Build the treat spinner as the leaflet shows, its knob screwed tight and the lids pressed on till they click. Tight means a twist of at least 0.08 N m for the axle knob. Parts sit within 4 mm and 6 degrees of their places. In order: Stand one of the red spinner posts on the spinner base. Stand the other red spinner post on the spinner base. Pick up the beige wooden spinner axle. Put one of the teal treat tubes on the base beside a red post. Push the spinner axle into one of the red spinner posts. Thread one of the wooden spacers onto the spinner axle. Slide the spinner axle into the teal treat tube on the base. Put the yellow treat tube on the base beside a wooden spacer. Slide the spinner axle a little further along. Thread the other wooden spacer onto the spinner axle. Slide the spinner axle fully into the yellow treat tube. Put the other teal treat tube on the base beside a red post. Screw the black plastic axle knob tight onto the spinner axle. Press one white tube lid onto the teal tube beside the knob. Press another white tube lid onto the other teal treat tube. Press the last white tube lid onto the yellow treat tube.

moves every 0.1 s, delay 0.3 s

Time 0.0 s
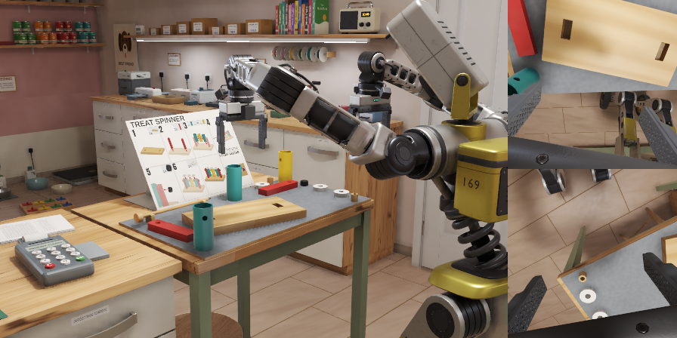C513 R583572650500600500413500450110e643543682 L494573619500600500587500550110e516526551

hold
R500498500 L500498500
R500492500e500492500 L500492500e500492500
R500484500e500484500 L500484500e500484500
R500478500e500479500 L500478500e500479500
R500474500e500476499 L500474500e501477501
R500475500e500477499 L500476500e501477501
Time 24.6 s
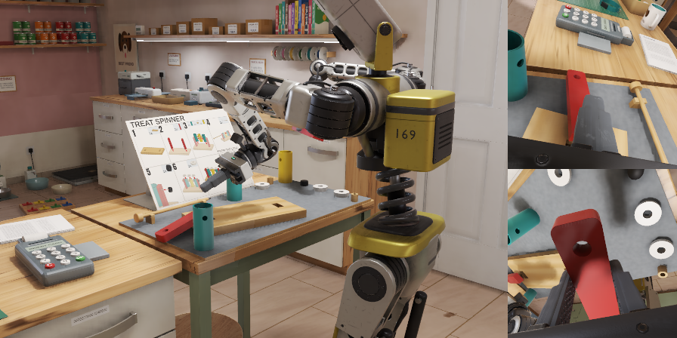C513 R544577713476591466586537536039e624534705 L467599619422544456448491585000e488527593

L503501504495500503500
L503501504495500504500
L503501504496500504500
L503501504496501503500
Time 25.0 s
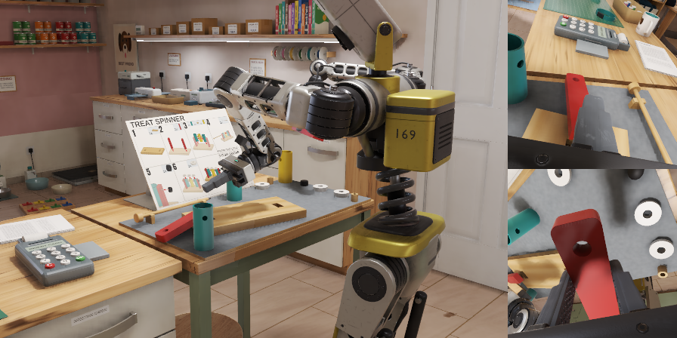C513 R544577713476591466586537536039e624534705 L468599620419537454448494586000e491530597

L502501504495501503500
L502502503496500503500
L502504502498500502500
L501505501
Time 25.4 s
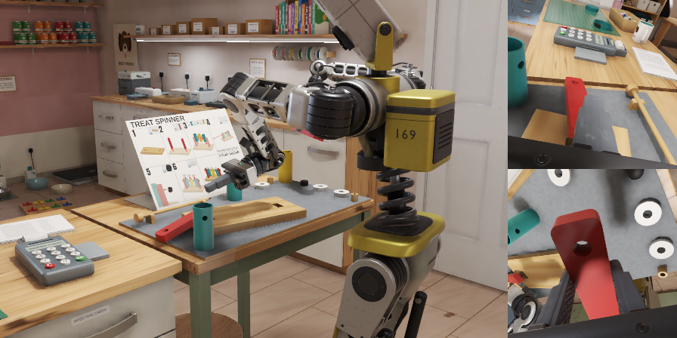C513 R544577713476591466586537536039e624534705 L469600622418530452449498586000e495533601

L500505500
L500505500
L500503500
hold
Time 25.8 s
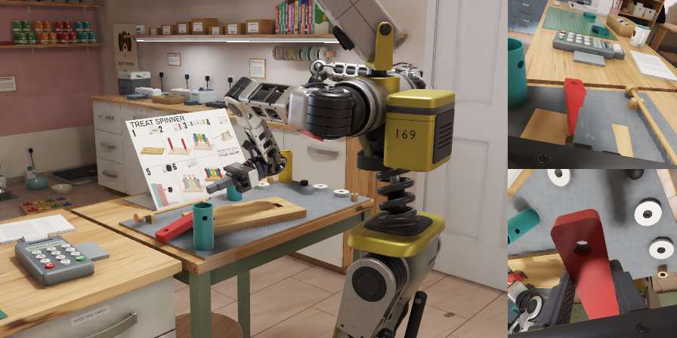C513 R544577713476591466586537536039e624534705 L470601623417525451449499586000e497536603

hold
R497500491500494507500 L499489500502500497540
R493501480500487515500 L497480499506501494540
R490502470501482523500 L492485494515503486540
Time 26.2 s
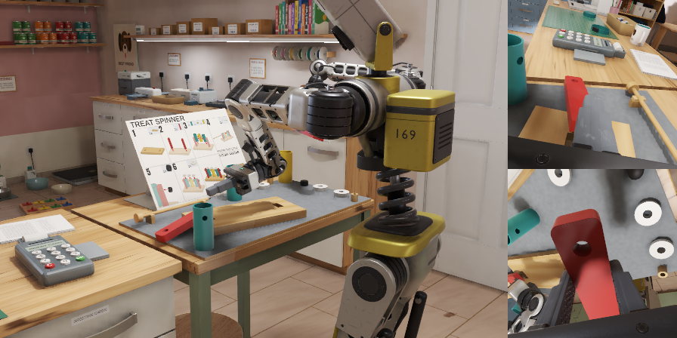C513 R544577713476591466586537536039e624534705 L470603623417525451449499586000e497537603

R487502464502479528500 L487497490523504478526
R486502461504479531500 L485505488526503474500
R486503460506480532500 L485511489526502473500
R487504460508481532500 L486513489525501472500
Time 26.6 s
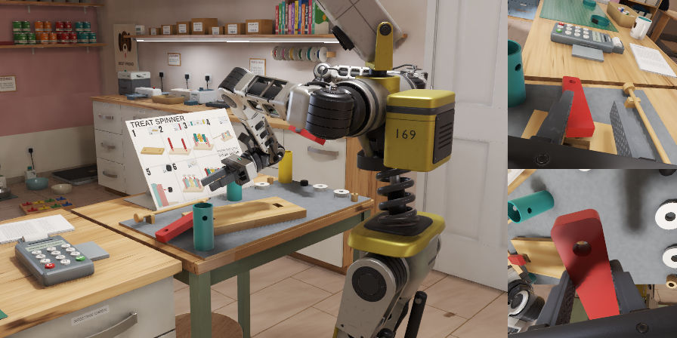C513 R541578705464585461570552549039e629536704 L469597622419539456451495587043e491528597

R487504461509483533500 L486513489525501472500
R487504461511485533500 L486513488524501471500
R487505463512487533500 L488513489523500471500
R489506468512490529500 L490511491519499474500
